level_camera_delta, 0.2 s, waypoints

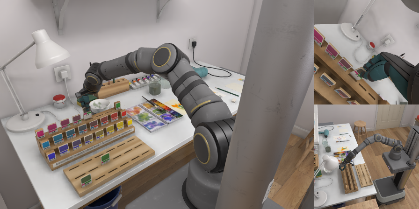R -288 495 836, 1 100 3, -68 -1 74, 0, tips 13 33 104, 18 45 105, 4 46 106. Base. Camera 634, 1 49 87, 100 -2 0

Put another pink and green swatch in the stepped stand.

R501507498501499500500t502512496i499494498m500496498 B500500500
